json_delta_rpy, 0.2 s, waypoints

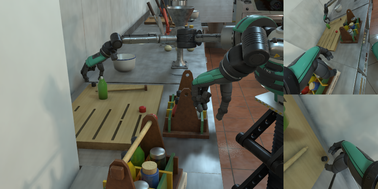R 696 -538 69, 3 -30 -95, 99 -11 7, 42, tips 15 18 125, 24 75 125, 6 76 125, -10 40 66, -21 39 59. L 520 279 213, 2 -7 -100, -32 94 -8, 40, tips 15 -19 124, 24 -75 126, 7 -75 125, -10 -41 66, -21 -39 59. Base. Camera 896 930 549, -27 -89 -36, -95 30 -3

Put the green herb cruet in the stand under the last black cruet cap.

{"right": {"position": {"x": 0.3, "y": -0.3, "z": -0.7}, "rotation": {"roll": 0.0, "pitch": -0.1, "yaw": 0.0}, "thumb": {"thumb_x": 0.1, "thumb_y": 0.1, "thumb_z": 0.0}, "middle": {"middle_x": 0.0, "middle_y": 0.8, "middle_z": 0.0}, "ring": {"ring_x": -0.1, "ring_y": -0.1, "ring_z": 0.0}, "little": {"little_x": -0.2, "little_y": 0.5, "little_z": -0.7}}, "left": {"position": {"x": 0.0, "y": -0.1, "z": 0.1}, "thumb": {"thumb_x": 0.1, "thumb_y": 0.2, "thumb_z": 0.0}, "index": {"index_x": 0.0, "index_y": 0.1, "index_z": -0.4}, "middle": {"middle_x": 0.0, "middle_y": -0.1, "middle_z": 0.0}, "little": {"little_x": 0.3, "little_y": 0.1, "little_z": 0.0}}, "base": {"forward": 0.0, "left": -0.1, "turn_left": 0.0}}
